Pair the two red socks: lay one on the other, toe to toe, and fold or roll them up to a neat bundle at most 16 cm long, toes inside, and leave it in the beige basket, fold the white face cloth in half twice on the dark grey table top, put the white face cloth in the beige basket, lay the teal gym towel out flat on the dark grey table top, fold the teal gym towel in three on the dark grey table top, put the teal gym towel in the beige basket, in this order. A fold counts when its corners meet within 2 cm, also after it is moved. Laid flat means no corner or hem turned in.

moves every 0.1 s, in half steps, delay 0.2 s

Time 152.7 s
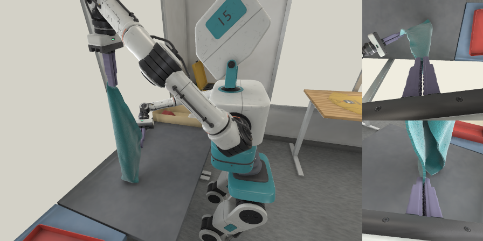C528 R436640446498556417400502504003e511596517 L435539408484598511482508402004e490515357

R512470602532506495500 L467536514526468484500e479522478
R511468600532506495500 L467538514527468481500e480526480
R513466600532506495500 L467542514525466480500e477530479
R513462598532506495500 L467546514523466481500e476530481
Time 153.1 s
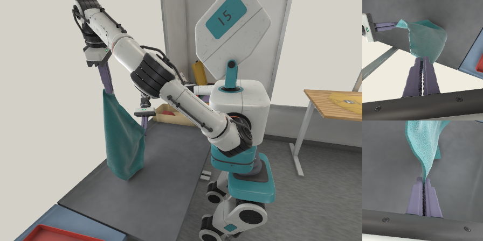C528 R438635468497575433401505510003e515585526 L428547412488596525509526404004e485520352

R513458598532508495500 L468548516519468482500e477528485
R512456596534508494500 L468550518516468481500e478528493
R511454594535508496500 L468554523514468480500
R511452594533510496500 L469558524514466480500
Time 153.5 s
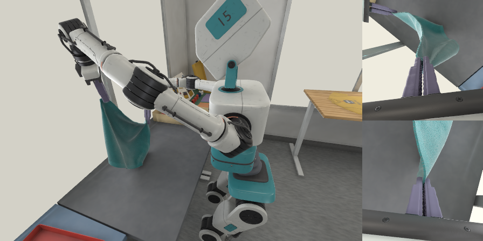C528 R441626490497588453402505517003e518574530 L421557415494592539537538415004e480527348

R511450592533510498500 L470558528517466477500
R510448590535510498500 L469560533519468476500
R508446591538510499500 L469562537518466474500
R505444590538510499500 L468564542518466474500e470556505
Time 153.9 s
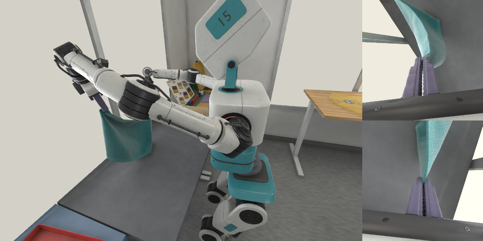C528 R444614513496598480403501525003e520561531 L414571421499587550566538435004e473537348

R505444590539512501500 L470564545519466472500e467564510
R503446584539512501500 L472564546521466469500e471562513
R502454570532508501500 L477552542518472474500e480554510
R502468551523506500500 L484536532513482484500
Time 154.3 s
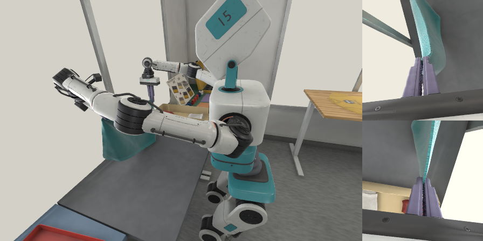C528 R445604531496600505405495532003e521554529 L408583429502580560584531456004e469546350

R502484527513504501500 L490518514508490493500
L497506503
hold
hold
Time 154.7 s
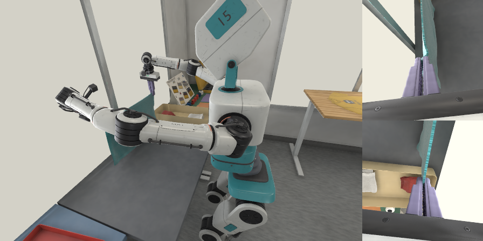C528 R446596542497597523407489535003e521550527 L404592437504572569594522472004e465555352

hold
hold
hold
hold
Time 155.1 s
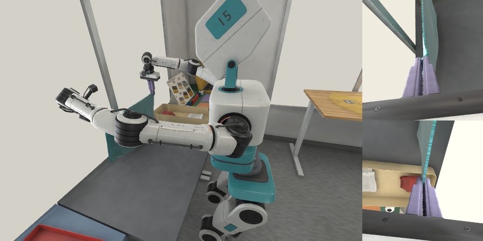C528 R446596542496597523407488535003e521550528 L404592437504572569594522472004e465555351

hold
hold
hold
hold
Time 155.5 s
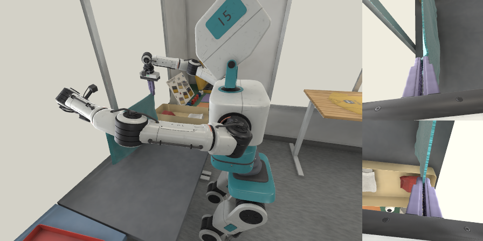C528 R446596542496597523407488535003e521550528 L404592436504572569594522472004e465555351

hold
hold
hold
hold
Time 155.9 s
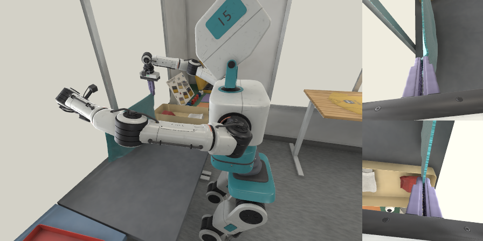C528 R446596542496597523407488535003e521550528 L404592436504572569594522472004e465555351

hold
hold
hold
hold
